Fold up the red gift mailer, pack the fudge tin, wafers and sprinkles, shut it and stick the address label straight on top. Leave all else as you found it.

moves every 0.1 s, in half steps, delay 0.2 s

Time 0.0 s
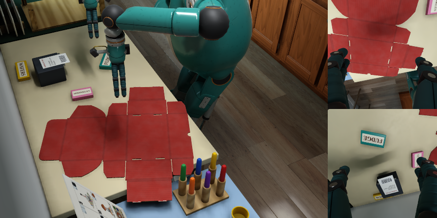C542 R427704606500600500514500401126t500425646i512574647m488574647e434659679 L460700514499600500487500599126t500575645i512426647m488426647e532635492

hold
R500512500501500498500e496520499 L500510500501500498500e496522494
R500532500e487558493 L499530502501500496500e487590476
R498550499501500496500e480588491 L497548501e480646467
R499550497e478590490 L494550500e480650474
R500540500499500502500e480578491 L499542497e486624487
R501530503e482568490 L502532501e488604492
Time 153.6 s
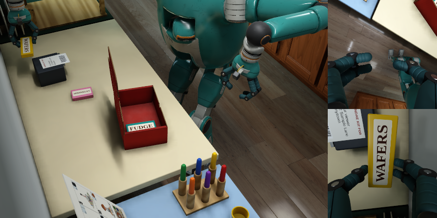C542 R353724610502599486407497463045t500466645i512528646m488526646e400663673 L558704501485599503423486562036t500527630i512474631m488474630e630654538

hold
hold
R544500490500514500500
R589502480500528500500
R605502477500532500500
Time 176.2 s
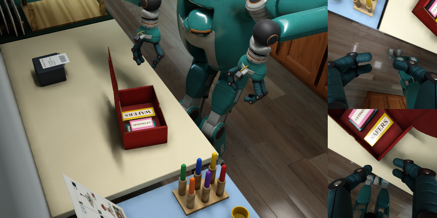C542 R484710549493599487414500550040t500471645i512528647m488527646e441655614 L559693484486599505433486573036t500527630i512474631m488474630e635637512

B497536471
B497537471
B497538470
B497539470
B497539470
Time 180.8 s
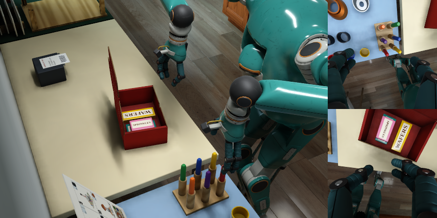C542 R502703518484599494437494578034t500474645i512525646m488525646e503651596 L536695430487598513479484596107t500563646i512439647m488439647e617640410

R455454501509466512500t500500501i500499500 L464514549503502510500t500494500i500511500m500511500
R455452501509466512500i500499500m500499500 L462514548501502509500t500493500i500511500m500512500
R455452501509466510500 L462514548502500507500t500492500i500511500m500512500
R455454501509466510500 L464514549504500508500t500491500i500511500m500512500
R455456501509466512500 L464516549504502508500t500491500i500512500m500512500
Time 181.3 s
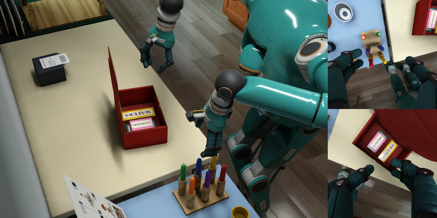C542 R490691518477597496418483555032t500475645i512524646m488524646e505644595 L526699443481597515481481596084t500555646i512453647m488454647e606647408

R453456501509466512500 L464516549502502507500t500491500i500512500m500512500
R449462499509464510500 L462518548502500507500t500492500i500511500m500505500
R448470499509464510500 L462518548504500508500t500489500i500506500m500506500e458520506
R446482498509466512500 L465522545502500507500t500488499i500505499e459518509
R442486497509466512500 L465522545502502507500t500488500
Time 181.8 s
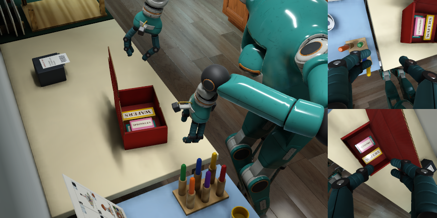C542 R477679519469595496407471524032t500475646i512523647m488524647e506638594 L515703456475595517483478596054t500542646i512470647m488471647e593654409

R440490496507466511500 L465524545502502507500t500497499i500504499m500504499
R440500496507466511500 L465528545502500507500t500499500i500501500m500501500
R452516498507474511500 L465528545504500508500t500498499m500501499
R471536498504484512500 L468530544502500507500t500493498i500502499m500503499
R488550498500492513500 L468534542502500507500t500496500i500499500m500499500
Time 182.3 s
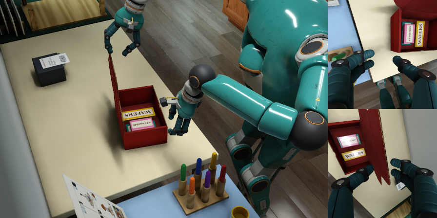C542 R461675518463592492408462490032t500475646i512523647m488524647e507637591 L505709469469593520485475596035t500529646i512477646m488476647e581661412

R497550501499498510500 L466534543502502507500t500498500i500502500m500502500
R502534501498500506500 L467534541502502507500t500502501i500498501m500498501
L468534542502500507500t500500501
L472536537502500505500
R500500500 L476536532501500504500
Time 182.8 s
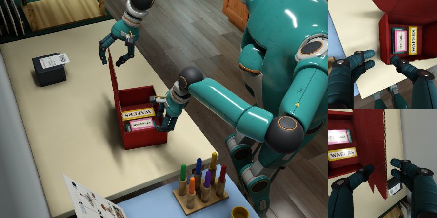C542 R456685517454588489414453479032t500475646i512523647m488524647e505643595 L495719483463590522488472595031t500525645i512477646m488478646e570670418

L484538522501500504500
L491536514
L495532507
L497530501
L500530500
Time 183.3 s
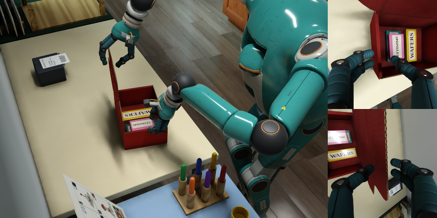C542 R456686517454588489414453480032t500475646i512523647m488524647e505643595 L489729490459588523489470595032t500525646i512476647m488476647e564677423

L500528500
L500528500
L500528500
L500520500
L500508500
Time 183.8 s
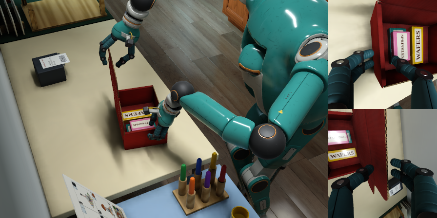C542 R456686517454588489414453480032t500475646i512523647m488524647e505643595 L488737490459588523489470595032t500525646i512476647m488476647e564682423

L500502500
hold
hold
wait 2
L499498502e498492499
hold
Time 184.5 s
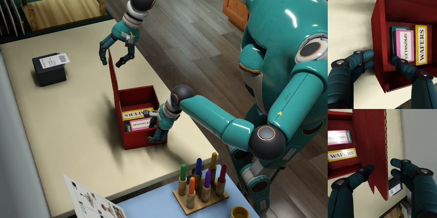C542 R456686517454588489414453480032t500475646i512523647m488524647e505643595 L488740490459588523489470595032t500525646i512476647m488476647e565683424

L500498500
hold
hold
Rt500506500i500495500m500495500 Lt500494500i500505500m500505500
hold
Rt500506500i500495500m500495500 Lt500494500i500505500m500505500
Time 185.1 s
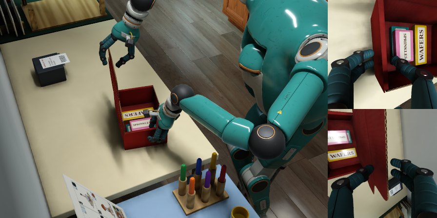C542 R456686517454588489414453480032t500475646i512523647m488524647e505643595 L488740491459588523489470595032t500525646i512476647m488476647e564682424

Rt500506500i500495500m500495500 Lt500494500i500505500m500506500
Rt500506500i500495500m500495500 Lt500494500i500505500m500505500
Rt500506500i500495500m500495500 Lt500494500i500505500m500506500
Rt500506500i500495500m500495500 Lt500494500i500505500m500506500
Rt500506500i500495500m500495500 Lt500494500i500506500m500501500
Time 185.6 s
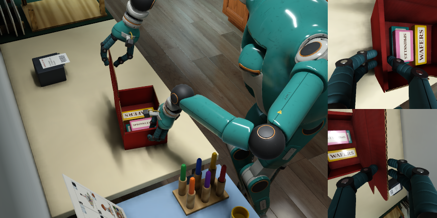C542 R456686517454588489414453480016t500484646i512516647m488517647e505643595 L488740491459588523489470595016t500516646i512483647m488483647e564682424

Rt500506500i500495500m500495500 Lt500496500i500500499
Rt500506500i500495500m500495500 Lt500491496i500507497m500508497
Rt500501499i500497500m500494500 Lt500481489i500516493m500518492
Rt500504498i500497499m500497499 Lt500472482i500524489m500526488
Rt500516492i500488495m500489495 Lt500473482i500524489m500525488
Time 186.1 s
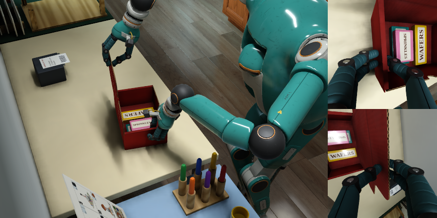C542 R456686517454588489414453480003t500491646i512511647m488511647e505643595 L488739490459588523489470595009t500511647i512485647m488485647e564682424

Rt500526485i500481490m500482490 Lt500472482
R502500501498500506500t500530480i500477487m500478487
R508500503495500520500t500528482 L502502501502502501500
R515500505494500530500t500528482i500477488m500477488 L503506499
R521502507492502535500t500527483
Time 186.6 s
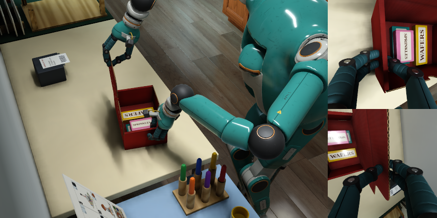C542 R456686517454588489414453480000t500493645i512509647m488509647e505643595 L488740490459589523489471595005t500509645i512488646m488488646e564682424

R521504507491502537500
R521506505492500535500
R523508506492500535500
R525510507494500536500i500475486m500476486
R523512506494500536500
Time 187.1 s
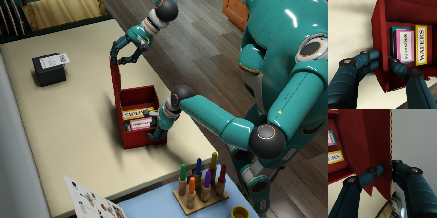C542 R460686519429568483434427485000t500494644i512510647m488510647e504644603 L488740491459588523490470595005t500510645i512488646m488488646e565682424

R521516505492500535500
R520518505492500529500
R518522504496500518500t500525485m500474486
R518526504499500508500
R516534503i500473485
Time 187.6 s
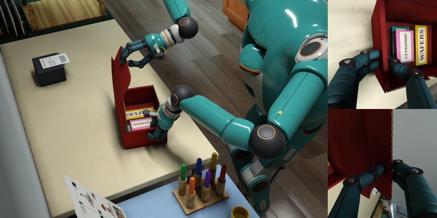C542 R467689520411541479460409491000t500495644i512511647m488511647e503649604 L488740491459588523490470595005t500510645i512488646m488488646e565682424

R512538502
R504530501t500522487m500473485
hold
hold
hold
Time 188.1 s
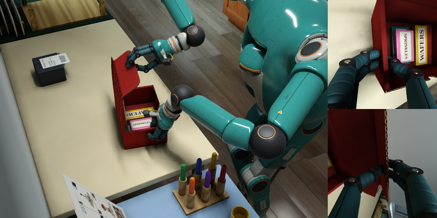C542 R471693521409536478464407492000t500496644i512510646m488510646e503653603 L488740491459588523490470595005t500510645i512488646m488488646e564683424

R501522503503502499500
R505536504
R503546503
R499546502t500519489i500481491m500481491
R503540503504502489500t500507496i500494498m500494498
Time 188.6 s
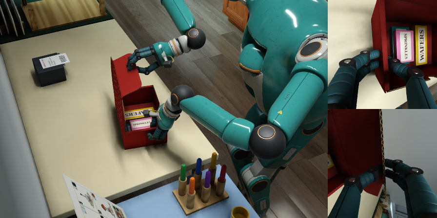C542 R472695521409536478465407492000t500496645i512509646m488509646e503655603 L488740491459588523490470595005t500510645i512488646m488488646e564683424

R509536505507502481500t500501499i500501501m500501501
R507542505508500477500t500500499i500503501m500502501
R501546503506500477500t500503499i500499500m500499500 Lt500478488i500517493m500517493
R495542502506500477500t500502498i500496498m500496498 L503504499t500492497i500506498m500506498
R495536502507500475500t500500497i500496497m500496497 L503502499t500501500i500499500m500499500
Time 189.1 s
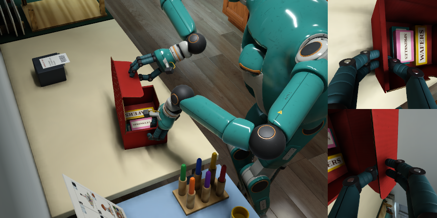C542 R474704522412543480458410491008t500490647i512515648m488516648e503658602 L488740491459588523490470595005t500510645i512488646m488488646e564683424

R505510504507500473500t500490497i500503497m500503497 Lt500502500i500498500m500498500
R511472504507500473500t500495497i500498497m500497497 L500500500t500503499i500497500m500497500
R508446501507500473500t500488500i500509499m500508499 Lt500503499i500496500m500496500
R502444501508500471500t500487500i500514499m500514499 L500492500t500505499i500496500m500496500
R502446501506500470500t500488501i500515500m500517500 L500470500500502500500t500511500i500490500m500490500
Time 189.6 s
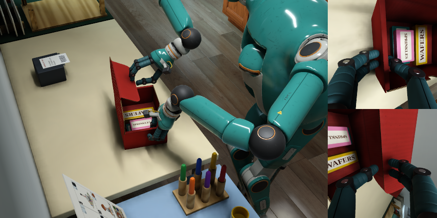C542 R475707522423561482441421486021t500482645i512520646m488520646e503655604 L488740490459588524490470595010t500513646i512486646m488486646e565682424

R506446502505500472500i500508501m500512500 L499446497500504500500t500505500i500497500m500497500
R521442505505500472500i500501501m500502501 L498436489499512502500t500509500i500493500m500493500
R534442512504500470500t500503500i500497501m500497501 L497438478498520506500
R524458536498504470500i500496500m500491501 L496444469495528507500
R504476563489508471500i500496500m500496500 L496454463495534507500
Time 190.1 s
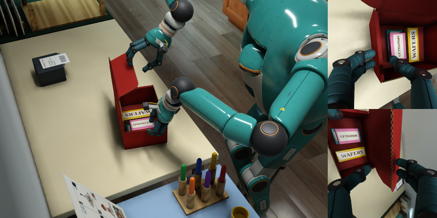C542 R478691523442580487422440482048t500469645i512533646m488535646e504644606 L488730490460588525494470595027t500522645i512478646m488478647e565677422

R484492581482510473500i500495500m500495500 L494458464495534507500i500499500m500499500
R475500589478510473500t500503500i500498500m500498500 L494460464495534507500
R471504589478512473500t500511497i500493498m500492498 L494458464495534507500
R470504587478512473500t500503500i500498500m500498500 L494458462495534507500
R461510575478512473500t500497501i500500501 L494458462495534509500
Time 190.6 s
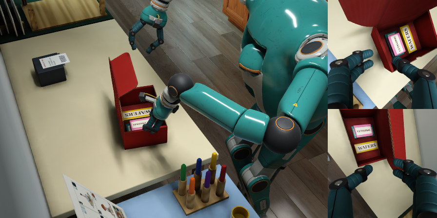C542 R479685540464591479408462494038t500473645i512527646m488528646e508644626 L487716480462586533525475594036t500527645i512474646m488474647e570669418

R451518561479512476500 L492460461495534509500
R438526538481512476500 L481462468495536507500
R430532518480510478500 L469466474495536507500
R427536504482510479500 L450474485495534509500
R427536498483510481500 L434480494495532509500
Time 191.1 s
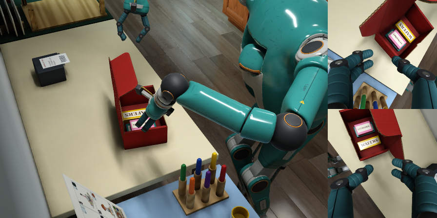C542 R467689558484591463401486510036t500473646i512526647m488526646e514651643 L485704470468586541556482581036t500527645i512474646m488474647e571665417

R427536496485508482500 L426484500495530507500
R433532498486508485500 L430488501495526507500
R458520498491506490500 L457494502496516505500
hold
R501500498
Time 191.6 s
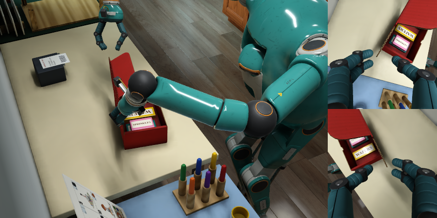C542 R448698558497586450402508519036t500473646i512527647m488526646e508660633 L468698468475585546578490562036t500527645i512474646m488474647e555665429

hold
R500502500
hold
L498502499
hold
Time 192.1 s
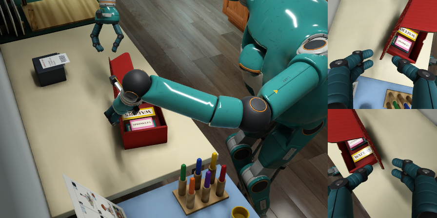C542 R446699558497586449402509520036t500473646i512527647m488526646e508661631 L467698468475586546580491560036t500527645i512474646m488474647e553664431

hold
hold
R502516494t500503499i500497499m500499500 L498516506t500498500i500502500m500502500
R506532489t500512497i500491498m500492499e499508502 L499532510t500488497i500509498m500509498
R507542487t500505499i500497499m500498500 L500540513t500497500i500502500m500503500
R504536489t500512497i500490498m500491498 L498536512t500488496i500510497m500510497
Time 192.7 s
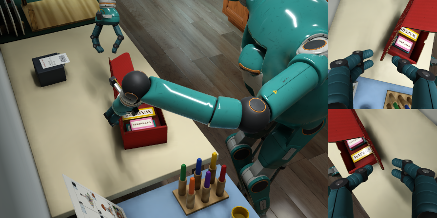C542 R447702557497586449402509520034t500474645i512525646m488525646e508662631 L466701469475586545580491560034t500526645i512475646m488475647e553665431

R506536489t500496502i500502501m500501501 L497534514t500504502i500498501m500498501
R506536489m500502501 L500534513498500499500m500497501
R503522492t500493502 L500522506
hold
L500500500t500501500
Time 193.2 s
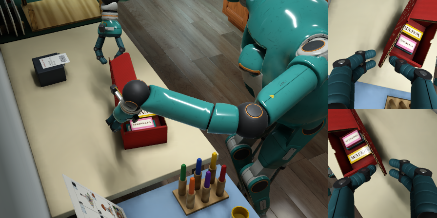C542 R448712554497586449402509520027t500478646i512522646m488522646e508666631 L466710472476586545579491560027t500522645i512479646m488479646e553670431

Rt500505500i500496500m500496500 Lt500495500i500504500m500504500
Ri500495500m500495500 Li500505500m500505500
Rt500505500m500495500 Lt500495500m500505500
Rt500505500i500495500m500495500 Lt500495500i500505500m500505500
Rt500505500i500495500m500495500 Lt500495500i500505500m500505500
Rt500505500i500495500m500495500 Lt500495500i500505500m500505500
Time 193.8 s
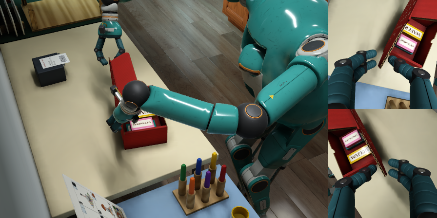C542 R448712554497586449402509520021t500481646i512519646m488519647e508666631 L466711472475586545579491560021t500519646i512482646m488481647e553671432

Rt500505500i500495500m500495500 Lt500495500i500505500m500505500
Rt500505500i500495500m500495500 Lt500495500i500505500m500505500
Rt500505500i500495500m500494500 Lt500495500i500505500m500505500
Rt500501500i500495500m500499500 Lt500500499i500505500m500501500
Ri500495500m500500499 Lt500500499i500505500m500500499
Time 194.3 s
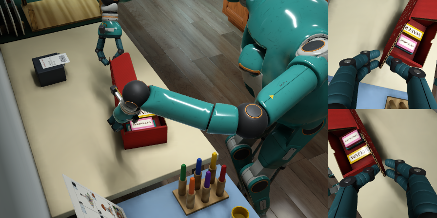C542 R448712554497586449402509520007t500488646i512512647m488513647e508666631 L466711472475586545579491560008t500513646i512488647m488488647e553671432

R500502500i500495500 Lt500498499i500501500m500503499
Rt500512495i500493497m500489496 Lt500486495i500507496m500511496
Rt500523488i500486492m500480492 Lt500476488i500514492m500519492
R502500501499504497500t500530481i500481488m500474487 L502500501501498498500t500470482i500520489m500525488
R506500500499514491500t500528482m500476488 L506500502505486493500t500473483i500517490m500525487
